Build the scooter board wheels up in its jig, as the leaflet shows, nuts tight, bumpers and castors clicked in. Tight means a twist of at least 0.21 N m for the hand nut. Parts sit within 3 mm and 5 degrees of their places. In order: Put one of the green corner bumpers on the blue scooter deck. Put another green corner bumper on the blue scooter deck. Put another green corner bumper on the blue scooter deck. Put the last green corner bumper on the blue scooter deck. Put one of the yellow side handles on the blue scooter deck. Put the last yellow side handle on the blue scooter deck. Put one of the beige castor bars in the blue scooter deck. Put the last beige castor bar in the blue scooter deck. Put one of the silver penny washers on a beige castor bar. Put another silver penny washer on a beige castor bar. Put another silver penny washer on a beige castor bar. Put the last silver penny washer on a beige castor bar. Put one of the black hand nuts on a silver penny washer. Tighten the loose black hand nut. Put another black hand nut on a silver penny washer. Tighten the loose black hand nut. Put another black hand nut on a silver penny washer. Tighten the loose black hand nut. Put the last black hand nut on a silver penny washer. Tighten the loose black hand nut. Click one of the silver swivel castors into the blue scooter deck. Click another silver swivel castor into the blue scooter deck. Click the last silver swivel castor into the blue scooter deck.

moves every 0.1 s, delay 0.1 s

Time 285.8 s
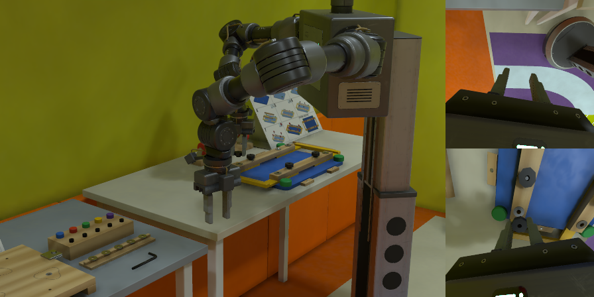C517 R523667797500600499598500482029e529567854 L507654607500600500577500564043e542553568

R541495559501494500500
R543496558500496500500
R544497555
R546498553500501500500
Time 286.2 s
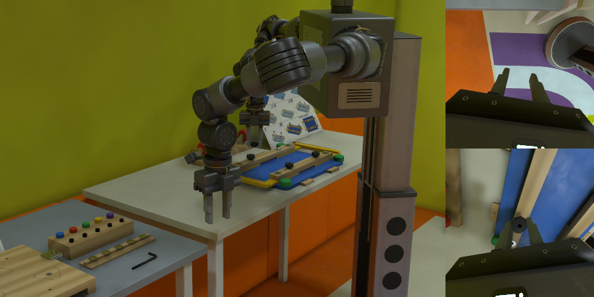C517 R538665820500600500599500490029e567562868 L507654607500600500577500564043e542553568

R545500550501503500500e589488498
R542504544
R537508536500502500500
R528511527
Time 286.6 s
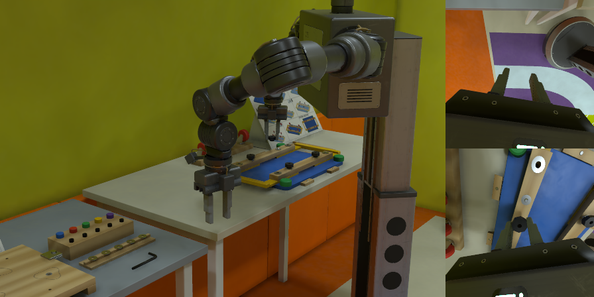C517 R555666840500600500599500487029e597557867 L507654607500600500577500564043e542553568

R518513517
R509512508
R503508503e503505499
R501504501
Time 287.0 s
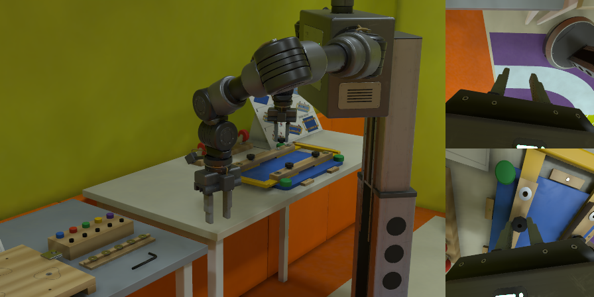C517 R562670846500600500599500486029e602558866 L507654607500600500577500564043e542553568

hold
hold
R500500500
hold
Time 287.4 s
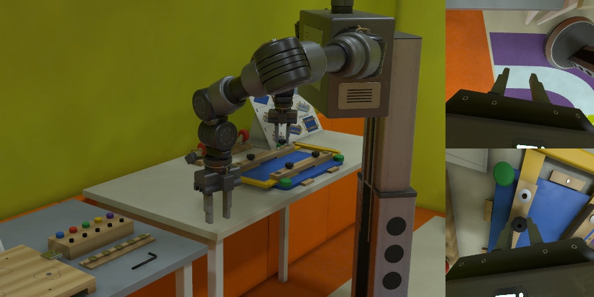C517 R562671846500600500599500486029e603558866 L507654607500600499577500564043e542553568

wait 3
R499500499
R497500498
R496500496
R495500496
R495500496
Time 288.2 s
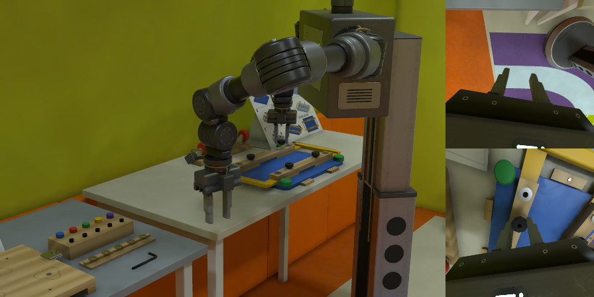C517 R561671845500600500599500486029e601559866 L507654607500600499577501564043e542553568

R495500496
R495500496
R495501497
R496502497
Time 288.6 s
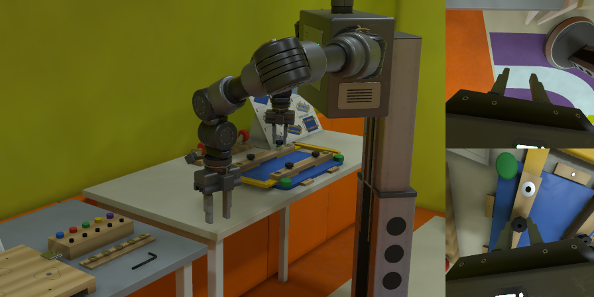C517 R559671844500600500599500486029e598559867 L507654607500600499577501564043e542553568

R498504498
R499506499
R500506500
R500505500e494499502
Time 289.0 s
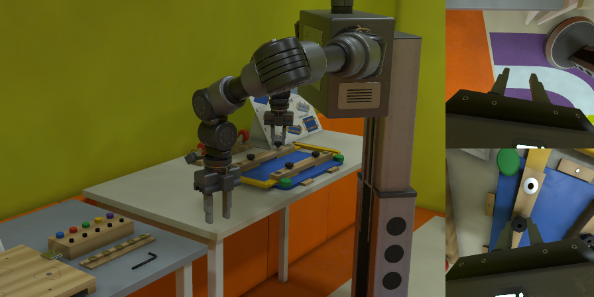C517 R558673843500600500599500486029e596560867 L507654607500600500577500564043e542553568

hold
R500500500
hold
hold
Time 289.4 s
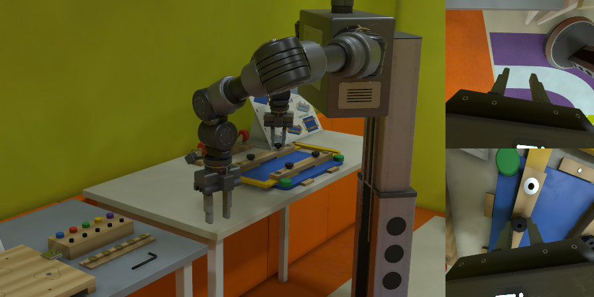C517 R558674843500600500599500486029e594559867 L507654607500600500577500564043e542553568

hold
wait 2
R500500500500525500500e487490502 Le500500501
R500500500500549500500e478484503 Le500499500
R500500500500562500500
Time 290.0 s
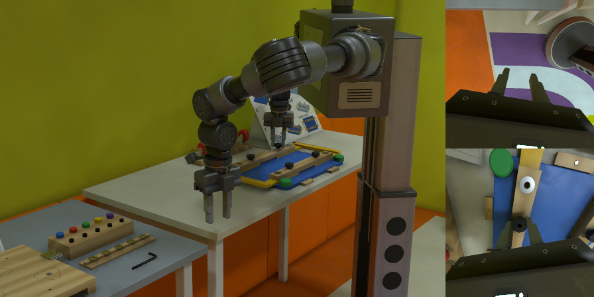C517 R558674843500600500590500456029e590556868 L507654607500600499577501564043e542553568

R500500500500564500500
R500500500500564500500
R501500499500564500500e503504500
R501500499500564500500
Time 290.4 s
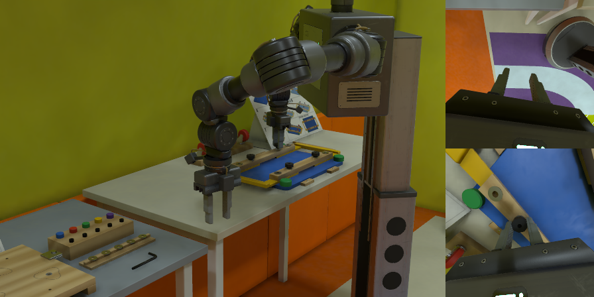C517 R558674843500600500534500406029e588555868 L507654607500600499577500564043e541553568

R501500499500564500500
R501500499500564500500e502502500
R501500498500565500500
R501500498500564500500e503503499
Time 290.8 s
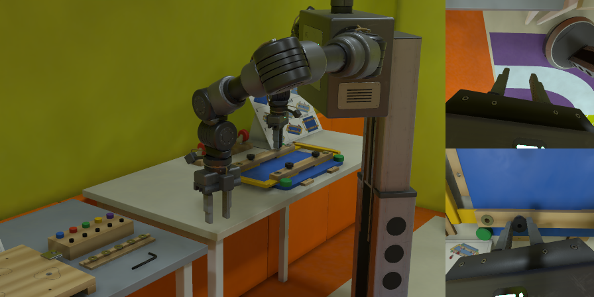C517 R558674843500600500449500414029e590556868 L507654607500600499577501564043e542553568

R501500498499564500500
R501500498499564500500e505503499
R500500498500564500500
R500500497500564501500e504503500
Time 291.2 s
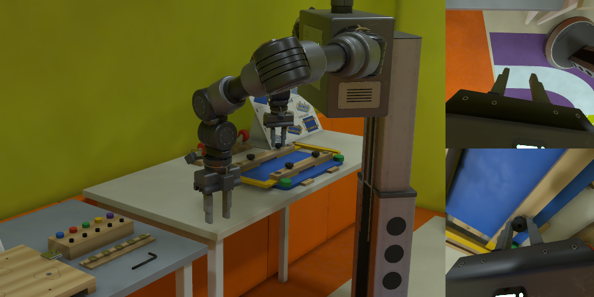C517 R558674843500600500400500495029e591557868 L507654607500600499577501564043e542553568

R500500497500564501500
R500500497499564501500e506503499
R499500498499565501500
R499500498499565501500e506504499
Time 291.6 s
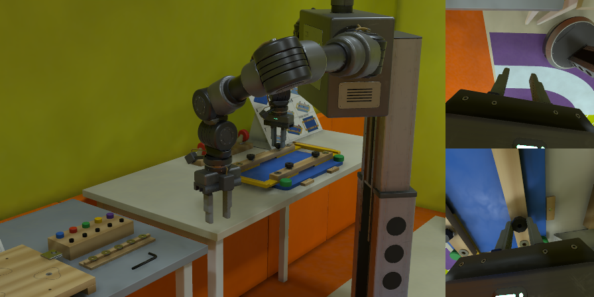C517 R558674843500600500433500574029e593558868 L507654607500600499577501564043e542553568

R499500498499564500500
R499500498500564500500e505506499
R499500498500564501500
R499500499500564501500
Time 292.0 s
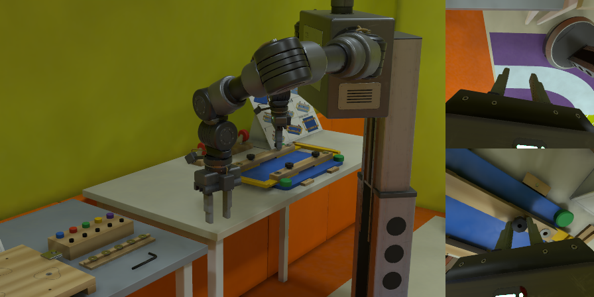C517 R559674843500600500514499599029e594559867 L507654607500600499577501564043e542553568

R499500499500564501500e504502500
R499500499500565501500
R499500499500561501500e507505499
R499500500500540501500
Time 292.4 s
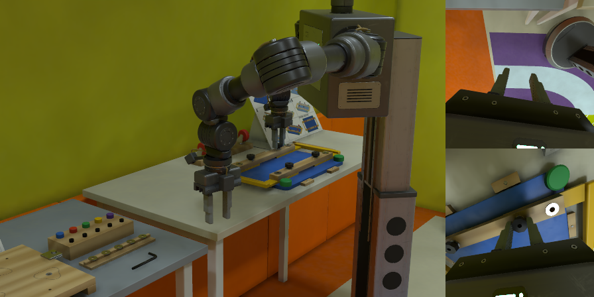C517 R558674843500600500584499554029e595560867 L507654607500600499577501564043e542553568

hold
hold
hold
R499500500499475500513
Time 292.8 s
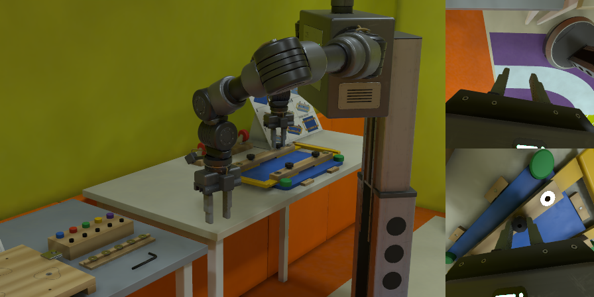C517 R558674843500600500592499540029e595561867 L507654607500600500577501564043e542553568

R499500500499450500500e499498501
R500500500500437500500
R500500500500436501500
R500500499500435501500e498496501
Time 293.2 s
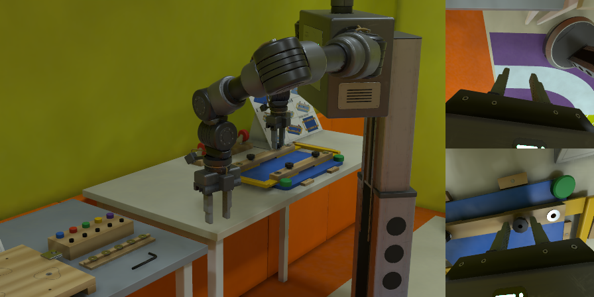C517 R558674843500600500549500587042e594560867 L507654607500600499577501564043e542553568

R500500500500434500500
R500500500500434500500e498499500
R500500500500434500500
R500500500500435500500e499499500
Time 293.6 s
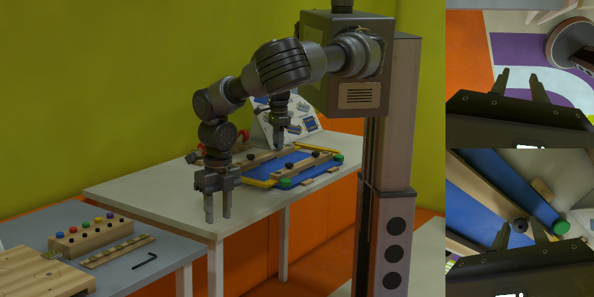C517 R558674843500600500453500588042e593559868 L507654607500600499577500564043e542554568

R500499500501434500500
R500500500501435500500
R500500500500435500500e496497501
R500500500500434500500
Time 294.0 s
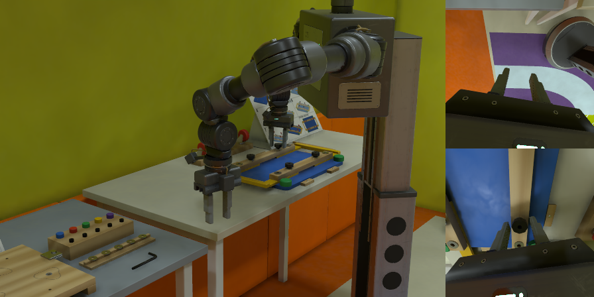C517 R558674843500600500404500529042e591558868 L507654607500600499577501564043e542553568

R501500500500435500500e500499501
R501500500500435500500
R500500500500435500500e498499501
R500500500500435500500
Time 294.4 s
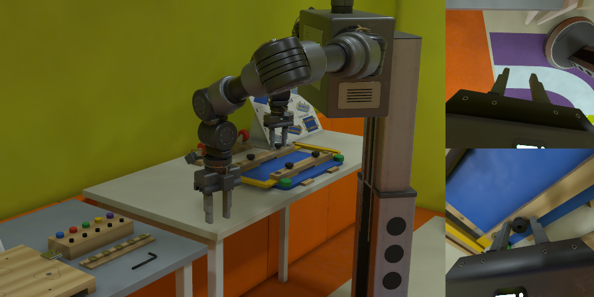C517 R558674843500600500425500434042e590557868 L507654607500600499577501564043e542553568

R500500500500434500500e498499501
R500500500500434500500
R500499500500435500500e499498500
R500499500500435500500
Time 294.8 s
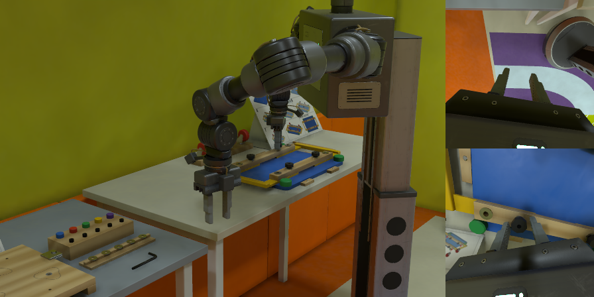C517 R558674843500600500505500400042e589556868 L507654607500600499577500564043e542553568

R500500500500435500500e499498500
R500500499500435500500
R500500500500435500500e499498500
R500500500500435500500
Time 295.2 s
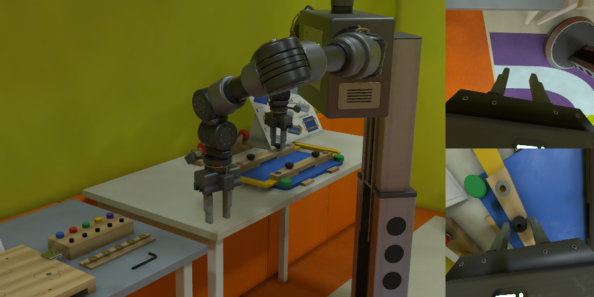C517 R558674843500600500581500441042e588555868 L507654607500600499577501564043e542553568

R500500500500439500500e491496501
R500500500500459500500
R500500500500482500500
hold
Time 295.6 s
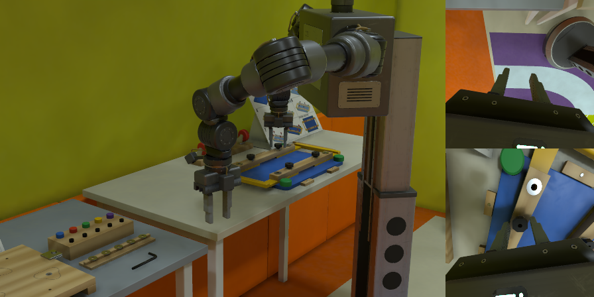C517 R558674843500600500600500496042e585554868 L507654607500600499577500564043e542553568

hold
hold
R501500500500526500481
R501500500500550500500
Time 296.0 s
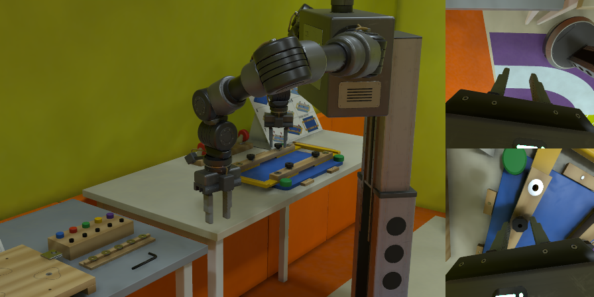C517 R558674843500600500599500486042e585554868 L507654607500600499577500564043e542553568

R501500500500564500500e502502500
R500500500500565500500
R501500500500565500500
R501500500500565500500e502503500
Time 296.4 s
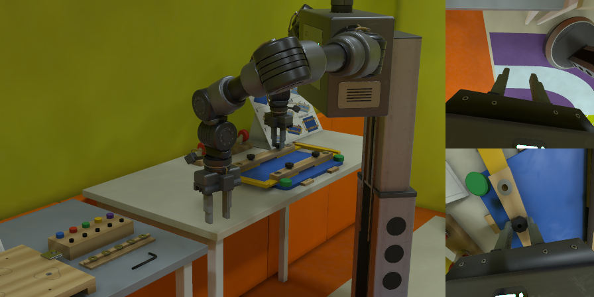C517 R558674843500600500561500421030e586554868 L507654607500600499577500564043e542553568

R501500499500566500491
R501500499500566500500
R501500499500565500500e503503500
R501500499500565500500
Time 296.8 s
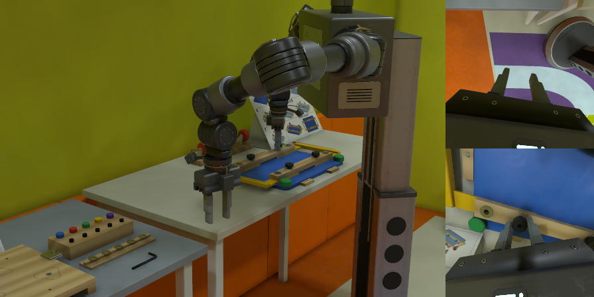C517 R558674843500600500466500406030e587555868 L507654607500600499577501564043e542553568

R501500498500565500500
R501500498500566500500e503503500
R501500498500566500500
R500500498499566500500
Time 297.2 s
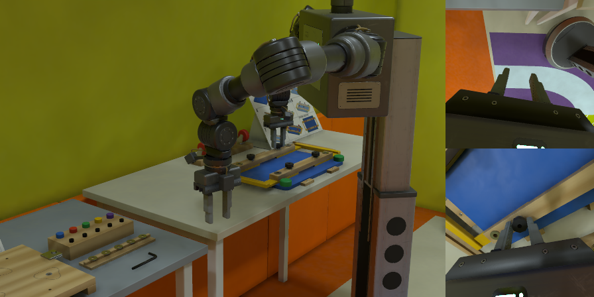C517 R558674843500600501405500469030e588556868 L507654607500600499577501564043e542553568

R500500498500565500500e502502499
R500500498500566500500
R500500498500566501500
R500500498500566501500e503502500
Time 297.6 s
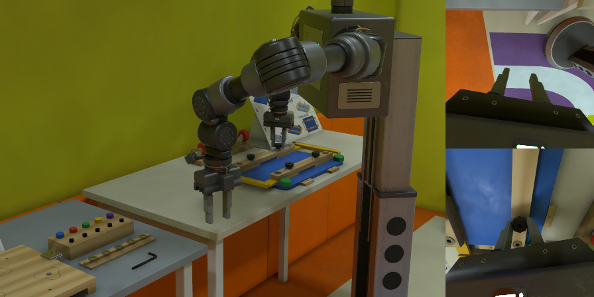C517 R558674843501600500416500555030e589556868 L507654607500600499577501564043e542553568

R499500498500565501500
R499500498500565501500
R499500498500565501500
R499500498500565500500
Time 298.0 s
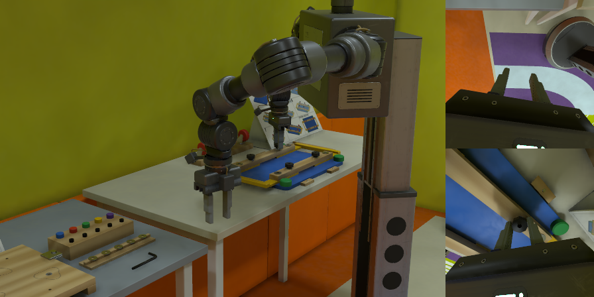C517 R559674843500600500490500599030e590556868 L507654607500600499577501564043e542553568

R499500499500566500500
R499500499500566500500
R499500499500565501500e502501500
R499500499500561501500
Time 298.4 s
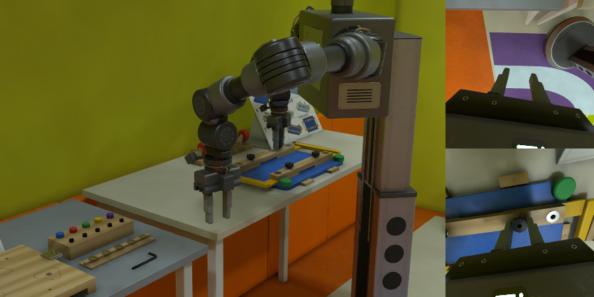C517 R559674843500600500572500570030e589556868 L507654607500600499577501564043e542553568

R499500500500540500500
R499500500500518500500
hold
hold
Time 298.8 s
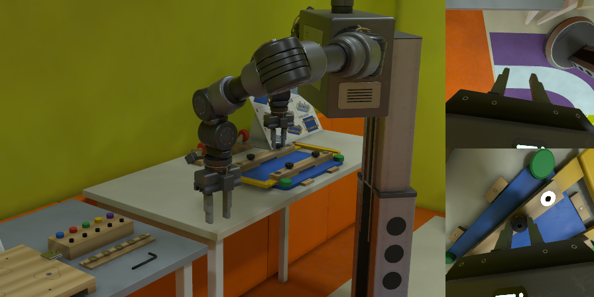C517 R558674843500600500592500540030e589556868 L507654607500600499577501564043e542553568

hold
R499500500500475500512e501501500
R499500500500450500500
R499500500500435500500e499499500
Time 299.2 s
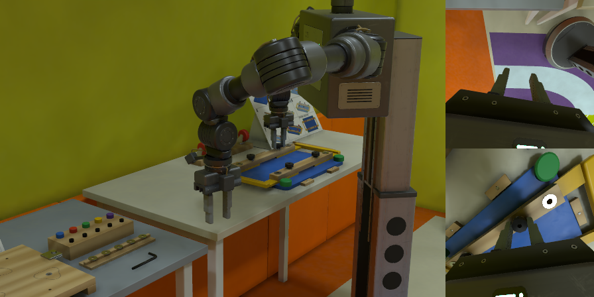C517 R558674843500600500582500557034e589556868 L507654607500600499577501564043e542553568

R500500500500434500500
R500500500500434500500
R501500500500435500500e499497500
R501500500500435500500
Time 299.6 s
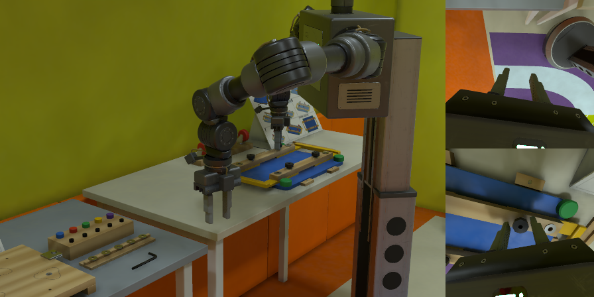C517 R558674843500600500495500600042e588555868 L507654607500600500577500564043e542553568

R500500500500435500500e500499500
R500500500500435500500
R500500500500435500500
R500500500500435500500e499498500
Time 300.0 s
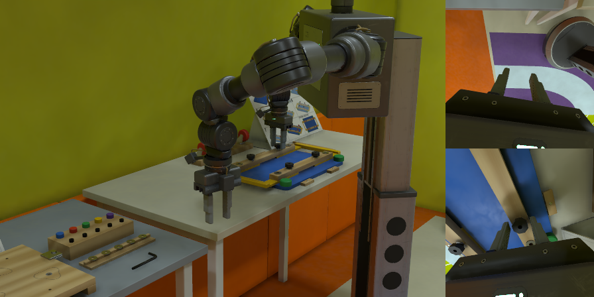C517 R558674843500600500419500558042e587555868 L507654607500600499577501564043e542553568

R500500500500435500500
R500500500500434500500
R501500500500434500500e499497500
R500500500500435501500
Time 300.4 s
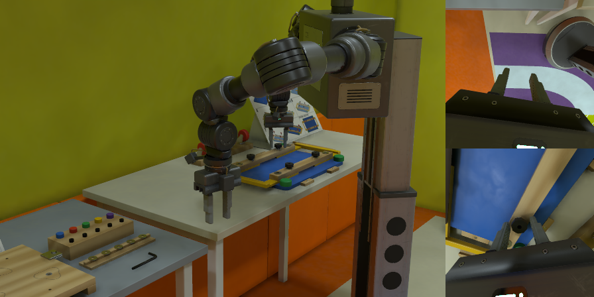C517 R558674843501600500404500473042e586554868 L507654607500600499577501564043e542553568

R500499500500435501500
R500499499500435500500e498500501
R500500499501434500500
R499500500500435500500
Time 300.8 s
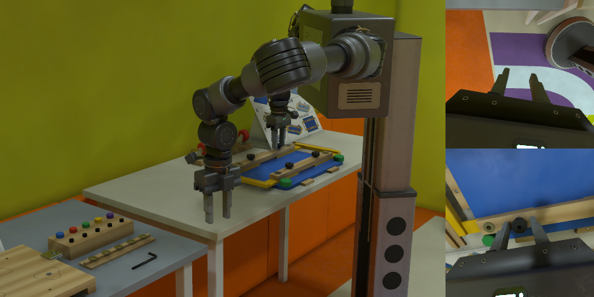C517 R558674843500600500461500408042e585554868 L507654607500600500577501564043e541553568

R501501501500434500500e498499500
R500500500500435500500
R501500500500434500500
R500499500500435500500e499499500
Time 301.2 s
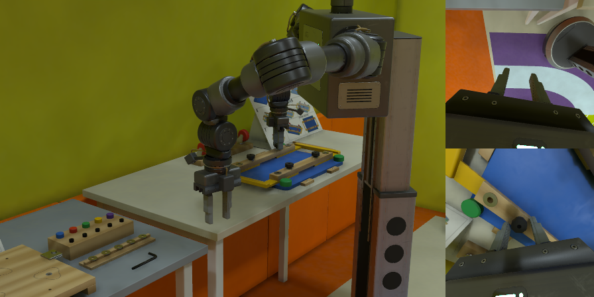C517 R558674843500600500548500412042e584553868 L507654607500600499577501564043e542553568

R500500500500435500500
R500500500500435500500
R500500500500439500500e499500500
R500500500500460500500
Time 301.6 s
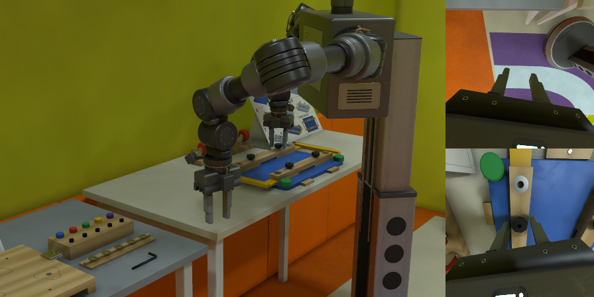C517 R558674843500600500598500480042e583553868 L507654607500600499577501564043e542553568

R500500500500482500500
hold
hold
hold
